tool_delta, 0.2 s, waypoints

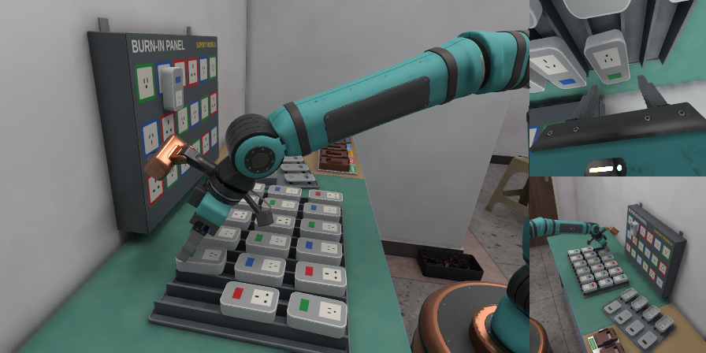R -122 352 512, -50 86 5, -10 0 -100, 69. Camera 437, 2 39 92, 100 -4 0

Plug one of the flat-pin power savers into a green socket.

R508500516
